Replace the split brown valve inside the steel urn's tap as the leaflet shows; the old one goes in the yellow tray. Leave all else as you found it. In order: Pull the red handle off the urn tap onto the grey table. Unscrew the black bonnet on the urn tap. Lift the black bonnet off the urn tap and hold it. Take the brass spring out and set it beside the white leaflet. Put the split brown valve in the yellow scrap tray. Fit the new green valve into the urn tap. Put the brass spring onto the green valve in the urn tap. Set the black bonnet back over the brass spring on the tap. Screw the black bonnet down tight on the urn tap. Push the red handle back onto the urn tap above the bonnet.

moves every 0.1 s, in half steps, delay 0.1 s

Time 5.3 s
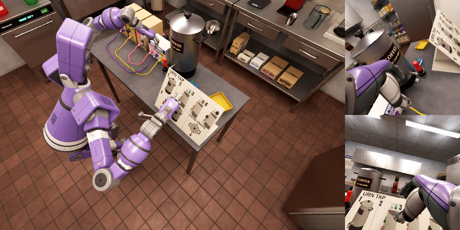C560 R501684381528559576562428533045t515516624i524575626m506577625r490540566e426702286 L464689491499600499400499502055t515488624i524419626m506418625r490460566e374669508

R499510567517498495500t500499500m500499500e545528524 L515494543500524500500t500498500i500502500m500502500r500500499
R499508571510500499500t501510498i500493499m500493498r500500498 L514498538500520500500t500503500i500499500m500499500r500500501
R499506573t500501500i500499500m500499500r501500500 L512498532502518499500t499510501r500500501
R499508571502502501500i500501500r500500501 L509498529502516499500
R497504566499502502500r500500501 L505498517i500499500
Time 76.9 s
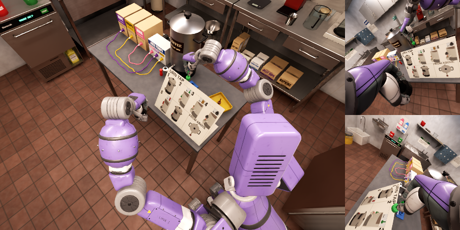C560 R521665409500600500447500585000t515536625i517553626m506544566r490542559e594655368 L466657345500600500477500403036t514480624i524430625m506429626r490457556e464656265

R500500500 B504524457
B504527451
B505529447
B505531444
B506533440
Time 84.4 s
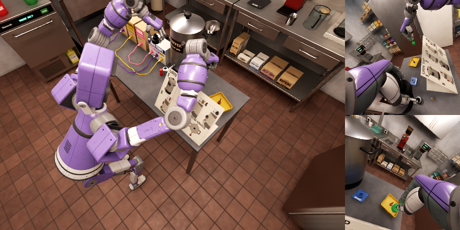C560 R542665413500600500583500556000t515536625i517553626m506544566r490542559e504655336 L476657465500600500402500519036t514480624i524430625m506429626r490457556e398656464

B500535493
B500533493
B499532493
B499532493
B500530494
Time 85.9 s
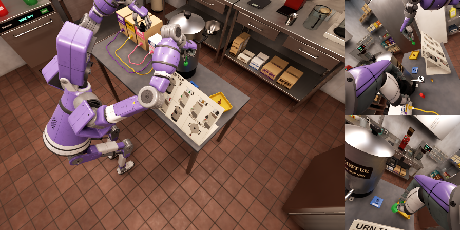C560 R518665435500600500586500551000t515536625i517553626m506544566r490542559e476655361 L456657491500600500403500525036t514480624i524430625m506429626r490457556e378656496

B500509498
B500507499
B500505499
hold
hold
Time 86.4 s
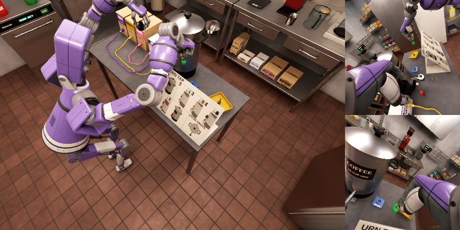C560 R516665438500600500586500550000t515536625i517553626m506544566r490542559e473655364 L454657494500600500403500526036t514480624i524430625m506429626r490457556e375656499

hold
hold
hold
R490514514 L509520508
R477532526 L521544514
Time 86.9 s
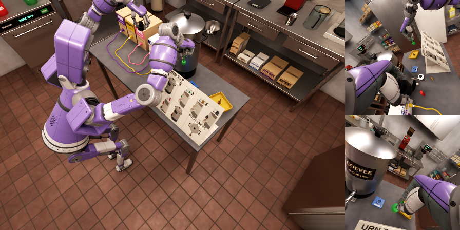C560 R516665438500600500587500550000t515536625i517553626m506544566r490542559e473655364 L454657494500600500403500525036t514480624i524430625m506429626r490457556e375656499

R463554545 L537574524
R452568556 L545588530500502500500
R444576565 L548594534
R439584569500502500500e504524534 L545592532
R440584570e500522542 L535572525t502478495
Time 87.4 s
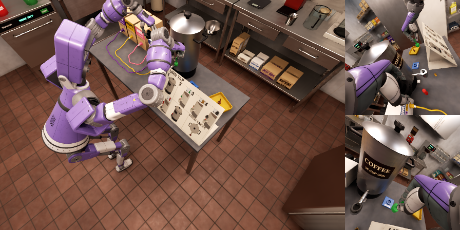C560 R504681451500600500587500550000t515536625i517553626m506544566r490542559e475660368 L464678501500600500404500526036t514480624i524430625m506429626r490457556e379666501

R439582569e498524549 L524550516500502500500i498512497m501511496
R444576563e496526549 L513524509
R450568557 L504508501t502477494
R461554543
R472536531
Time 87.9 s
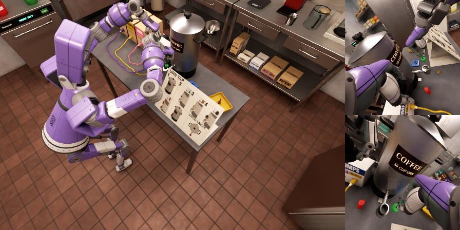C560 R490701468500600500587500549000t515536625i517553626m506544566r490542559e474667380 L469687504499600500404500527036t514481624i524430625m507429625r490457556e382672501

R486518517
hold
hold
hold
R502508499504502499500
R504518499507502496500
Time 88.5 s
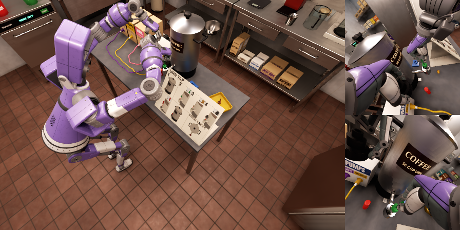C560 R488705471500600500587500549000t515536625i517553626m506544566r490542559e473669384 L469687504500600500404500527036t514481624i524430625m507429625r490457556e382672501

R504526499
R502526499
R500526500
R500526500
R500516500
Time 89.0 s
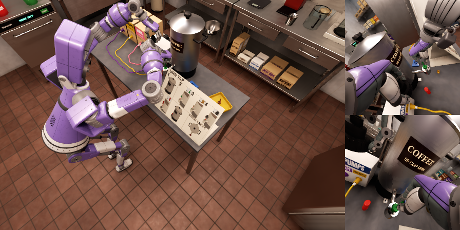C560 R488711471502600503587497549000t515536625i517553626m506544566r490542559e475672382 L469687504500600500404500527036t514481624i524430625m507429625r490457556e382672501

hold
hold
R500504500t502506498i501495498
Rt500502499i500498499
Rt500499500i500501500
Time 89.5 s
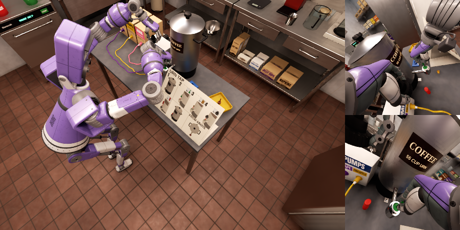C560 R488712471502600503587497549000t515536624i517553626m506544566r490542559e475673382 L469687504500600500404500527036t514481624i524430625m507429625r490457556e382672501

Rt500498500i500501500
Rt500498500i500502500 Lt503477495m499510497
R500500500t500497500i500502500
Rt500495500i499507500m500500501r500500501
R500494500t500490500i498512500m500499503r500499504
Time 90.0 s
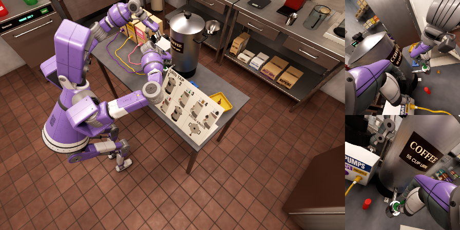C560 R488713471502600503587497549003t515533624i517556626m506544566r490542559e475674382 L469687504500600500404500527036t515481624i524430625m506430625r490457556e382672501

R500474500i499511499m500499505r500499505e496478499
R499454496t500496500m500499505r500499505
R494452479500504500500m500500505
R490470461500510500500t500501500m500500502r500499502
R488514447499516502500m500500502
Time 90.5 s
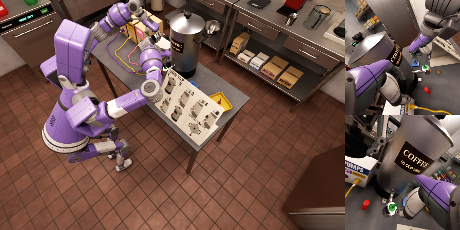C560 R487705468502600503588497547016t515525624i516568625m506543573r490541565e474669381 L469687504500600500404500527036t515481624i524430625m506430625r490457556e382672501

R487560443497520503500
R492602452497524503500
R495624464497526503500e510552493 L501500502
R499628475497520503500e508556498
R502616485499512502500e504550501
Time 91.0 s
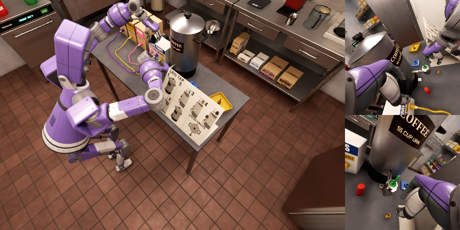C560 R485726456500600501596499528015t515525624i516568625m506543574r490540566e478677374 L469687504500600500404500527036t515481624i524430625m506430625r490457556e382672501

R502594491
R501564496500502500500
R501532498
hold
hold
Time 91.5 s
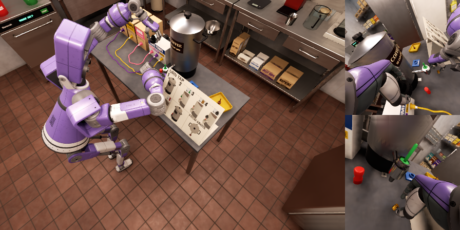C560 R485744454500600500597500525015t515525624i516568625m506543574r490540566e478687374 L469687504499600500404500527036t515481624i524430625m506430625r490457556e382672501

hold
R500518500
R500536500t500503500i499499500 Lt501477495i499511498
R500542500t500505500i499497500
R502534499t500505500i500496500
R502520499t500505500i500496500
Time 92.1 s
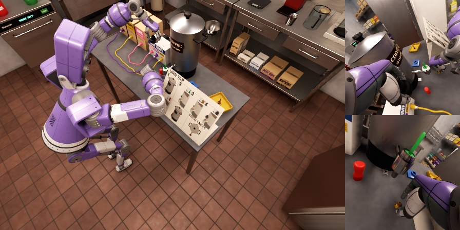C560 R485750454500600500597500525013t515528624i515567625m506543574r490540566e478690375 L469687504500600500404500527036t515480624i524429625m506429626r490457556e382671501

Rt500504500i500496500
R500500500t500504500i500496500
Rt500504500i501496500
Rt500504500i501495500
Rt500501500i500499500
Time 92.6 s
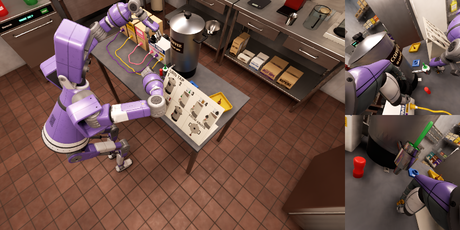C560 R486753454500600500597500525004t515534625i515562625m506543574r490540566e478691375 L469687504500600500404500527036t515480624i524429626m506429626r490457556e382671501

Rt500505498i500496498m500500499r500500499
R500490500i500495498m500500497r500500497
R500474500t501507498i501494498
R498444501499498498500m500500497r500500497e503466495
R494416502500496500500m500500497r500500497e502450493
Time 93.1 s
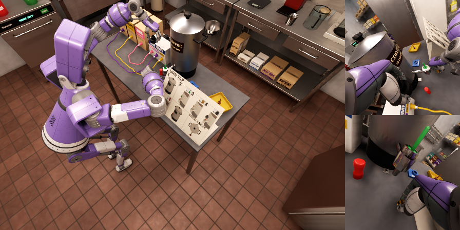C560 R486750454500600500597500525002t515535624i516561625m506543572r490540563e478690374 L469687504500600500404500527036t515480624i524429626m506429626r490457556e382671501

R491392505500490500500m500500497e499442496
R491376511500482500500m500500497r500501498e496436495
R494372521500478500500
R501376531500480500500
R510394547498482501500m500501499r500501499
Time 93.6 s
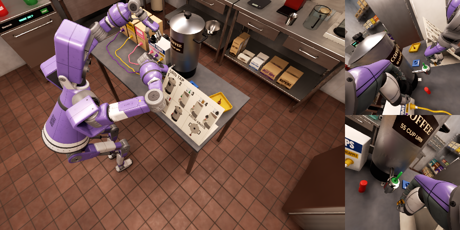C560 R484722456500600501593500536002t515535624i516561625m507544568r490541560e478675373 L469687504500600500404500527036t515480624i524429626m506429626r490457556e382672501

R516418560498482501500
R517454557500486500500
R516480547502490499500e486488536
R511496528
hold
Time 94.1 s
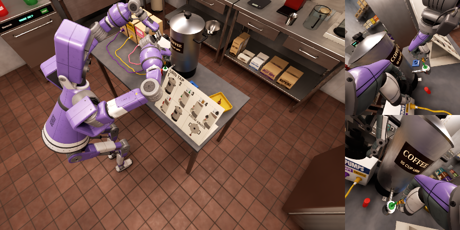C560 R487704470500600500588501548002t515535624i516561625m507545567r490542559e474668383 L469687504499600500404500527036t515480624i524429626m506429626r490457556e382672501

hold
hold
R499514498
R499528496
R499542498
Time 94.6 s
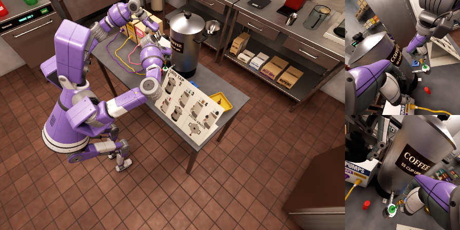C560 R488704471500600500587500549002t515535624i516561625m507545567r490542559e473668384 L469687504500600500404500527036t515480624i524429626m506429626r490457556e382672501

R501548498
R500546500
R500534500
R500518500
hold
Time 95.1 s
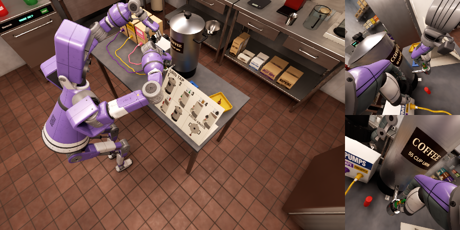C560 R488715470500600500587500549002t515535624i516561625m507545567r490542559e475674383 L469687504500600500404500527036t515480624i524429626m506429626r490457556e382672501

Li498512497
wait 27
R500502500t501503499i500497499
Rt500501500i500499500
Rt500499500i500501500
Rt500498500i500502500
R500500500t500498500i500503500
R500496500t500501500i500499500
R500484500t500494500i500505500m500500501r500500501
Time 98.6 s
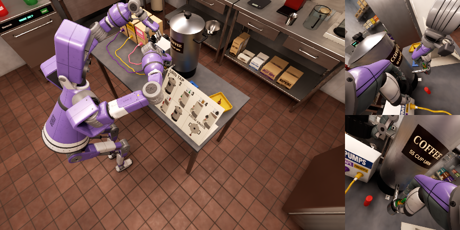C560 R488716470500600500587500549006t515533624i516563625m507545567r490542559e475674383 L469687504500600500404500527036t515480624i524429625m506429626r490457556e382672501

R500468500t500489500i500509500m500500502r500499504
R500454500i499508500m500501503r500499505e494470500
R498446499m500500502r500499505
R492442481m500499505
R483444459500502500500m500500502r500500502 L499502498500498500500
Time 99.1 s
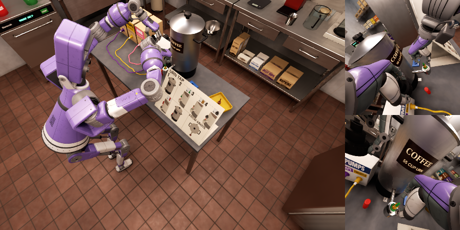C560 R487706470500600500587500549020t515523624i515571625m507545570r490541564e474669383 L469687504500600500404500527036t515480624i524429625m506429626r490457556e382671501

R476450428500504500500m500500502r500500501 L504502493499488498500
R467462404500506500500m500500502 L508506485499474498500
R464478388500506500500e511488407 L513510475500456500500e484494509
R464490381e508492402 L517514468500444500500
R467500376499504502500e504502396 L522516462500434500500
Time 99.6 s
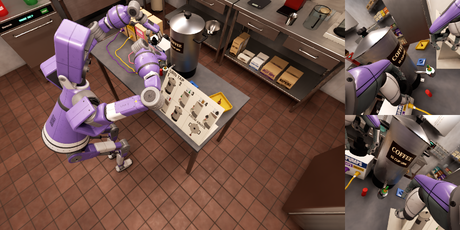C560 R480696448501600501589499545021t515522624i515571625m507544574r490540566e476664367 L471689500500600500400500504036t515480624i524429625m506429626r490457556e380672502

R470508380499506502500e499510400 L523516460500428500500
R475512389498506501500 L523518460500424500500
R476512401498504501500 L523520458500424500500
R484510426 L523520458500424500500
R491510448499502502500 L525518459500424500500
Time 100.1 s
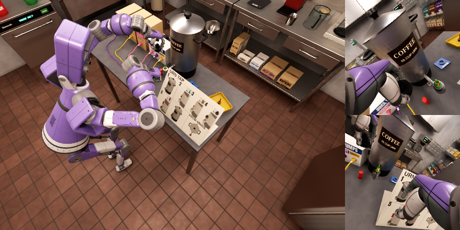C560 R472698419501600501591499542021t515522624i515571625m507544574r490540566e476667341 L477694490500600500419500442036t515480624i524429625m506429626r490457556e385667498

R496506474 L523518460500426500500
L523520460500426500500e568490427
R500500500498500501500 L523520460500426500500e574490413
R500500500 L523516460502426499500
L522516462502432499500
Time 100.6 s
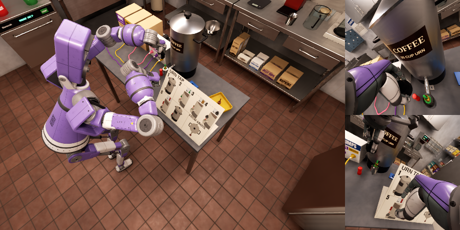C560 R471699414500600500591500541021t515522624i515571625m507544574r490540566e474669335 L483699479500600500473499404036t515480624i524429625m506429626r490457556e403664480

L521516465500440500500
L517514472500454500500
L514510477500470500500
L507506489500484500500
hold
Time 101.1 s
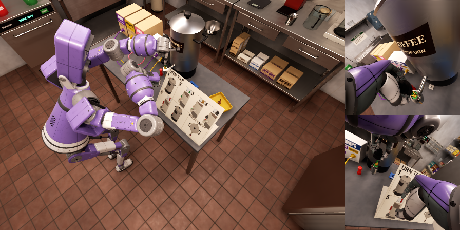C560 R471699414500600500591500541021t515522624i515571625m507544574r490540566e474669335 L487702471500600499516500401036t515480624i524429625m506429626r490457556e417667455

L501500502502500499500
hold
hold
L502518499t502473493i498514496m500512496
L502538499t503465489i497518495m500516494
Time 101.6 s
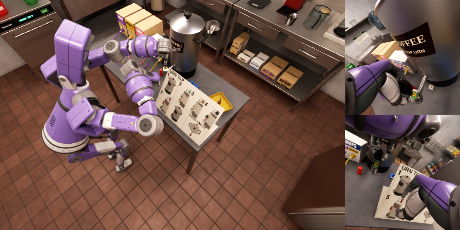C560 R471699414500600500591500541021t515522624i515571625m507544574r490540566e474669335 L487702471500600500517500401036t515480624i524429625m506429626r490457556e418668452

L502550501t504464488i497519494m500517494
L502548501
L502538499
L500528500
L498518501
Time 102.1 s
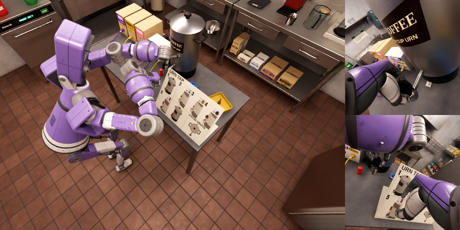C560 R471699414500600500591500541021t515522624i515571625m507544574r490540566e474669335 L488714471500600500517500401035t514480624i524430625m507429626r490457556e418674456

L498516501
L500510500
hold
hold
hold
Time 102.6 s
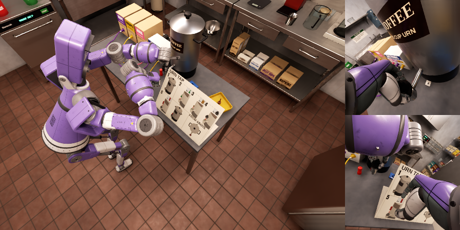C560 R471699414500600500591500541021t515522624i515571625m507544574r490540566e474669335 L488716471500600500517500401035t514480624i524430625m507429626r490457556e418675457

L498504499t504468489i498517495m499515494
L498508499498506501500t503471491i498516496m499514495
Re500500500 L498508501498534501500t503473492i498515496m500513495e479492554
L500504500500566500500t502478494i497514496m500511496e462484587
L500502500500592500500t502477494
L500502500498608501500
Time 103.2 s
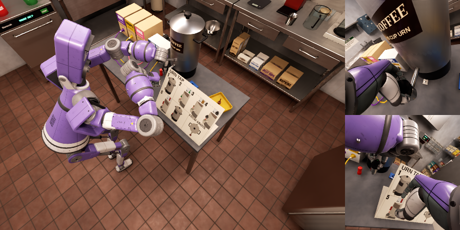C560 R471698414500600500591500541021t515522624i515571625m507544574r490540566e474669335 L488717471500600500494500400035t515480624i524429625m506429625r490457556e414674468

L499502498498618501500i498513497
L498502499498618501500t501477494e431510588
L498502499498616501500m501511497
L498502499498616501500
L498502501498610501500t499479495
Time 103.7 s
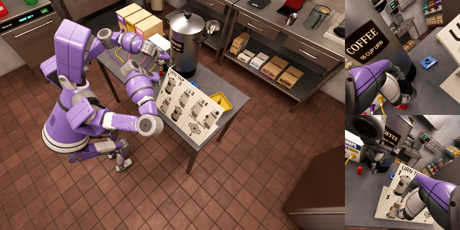C560 R472699414500600500591500541021t515522624i515571625m507544574r490540566e474669335 L488717471499600500411500454036t516479624i523428625m506429625r490457556e397676491

L498504501498606501500
L498502501498604501500
L498502501498600501500
L498502501498598501500t500488498i499508498m500507498
L499502502498590501500t500499500i500501500m500501500
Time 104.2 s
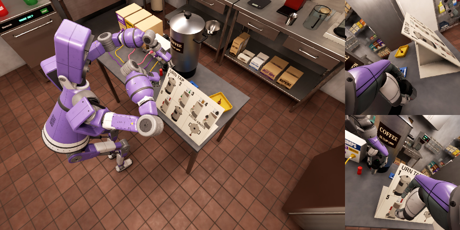C560 R472699414500600500591500541021t515522624i515571625m507544574r490540566e474669335 L488717471500600501411500546036t515480624i524429626m507429626r490457556e396685493

L499502502500560500500t500501500i500499500m500499500
L500502500501498502500t500501500i500499500m500498500e496492501
L498502501501444502500t500502500i500498500m500498500
L498502501500412500500t500502500i500497500m500497500
L500498500500400500500t500506500i499493500m500493500r500501503
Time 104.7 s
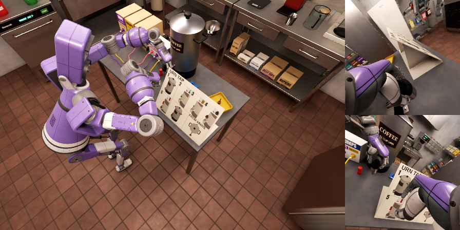C560 R472699414500600500591500541021t515522624i515571625m507544574r490540566e474669335 L487718471499600500425499566041t515482624i524426626m506426626r490457556e400685489

L499498498500396500500t500504500m500493499r500501505
L499500498499398498500i500496500m500496499r500501505e488478508
L501500498499394498500i500499500r500501506
L502498499500388500500i500501500m500501500r500501505
L502496499500384500500r500501504
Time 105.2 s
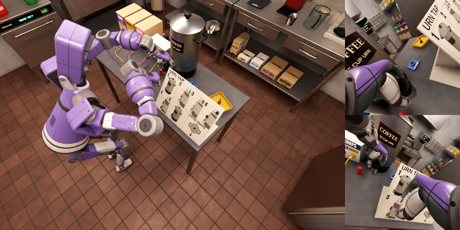C560 R471699414500600500591500541021t515522624i515571625m507544574r490540566e474669335 L487718471500600500402500480052t515486624i524419626m506419625r490459561e394680494

L501498498500382500500
L502500499500382500500e569480416
L502500499500380500500r500500501
L499498498501390502500t500495500i500505500m500505500
L499504496501406502500
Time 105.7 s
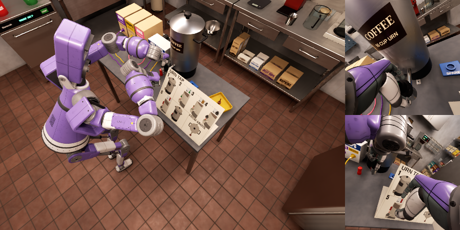C560 R471698414500600500591500541021t515522624i515571625m507544574r490540566e474668335 L488717471501600500468500405051t515486624i523420626m506420625r490460566e409674476

L497502497501436502500t500495500i500505500m500505500
L497502497501470502500t500496500i500506500m500505500
Lt500496500i500506500m500505500
L500500500500500500500t500496500i500501500m500505500
Lt500499500i500502499m500501500
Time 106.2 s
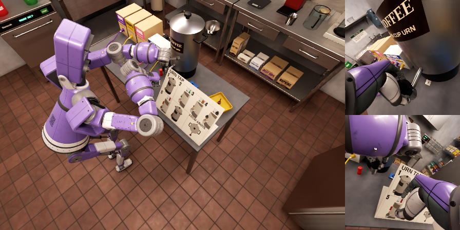C560 R471699414500600500591500541021t515522624i515571625m507544574r490540566e474668335 L487717471500600500517500401039t515481625i524427626m506427625r490460566e418676458

Re499500498 L500500500500518500500t501490498i500506498m500503498r500500499e490492528
L500500500500550500500t501483496i499511497m500507497r500500497
L500500500500582500500t501485497i499510498
L500500500498602501500t501485497r500500497e438492606
L500500500498612501500t501484496i499510498m500508498r500500497
